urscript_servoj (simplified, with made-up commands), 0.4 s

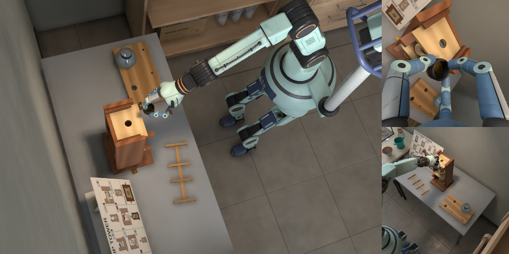R joints -7 17 96 -22 12 86, 663 64 417, 74 2 -67, 35 -87 35, 32, tips 0 -28 147, 12 7 142, -26 16 147. Torso joints 280. Base. Camera 916 597 1945, -23 -26 -94, -93 33 14
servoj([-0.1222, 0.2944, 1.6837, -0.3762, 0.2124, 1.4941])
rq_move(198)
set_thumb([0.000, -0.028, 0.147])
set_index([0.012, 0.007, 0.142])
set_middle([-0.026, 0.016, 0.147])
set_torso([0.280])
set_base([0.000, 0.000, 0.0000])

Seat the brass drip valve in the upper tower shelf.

servoj([-0.1498, 0.4368, 1.4334, -0.3814, 0.3262, 1.4959])
rq_move(226)
set_thumb([0.000, -0.015, 0.143])
set_index([0.011, 0.007, 0.141])
set_middle([-0.015, 0.000, 0.140])
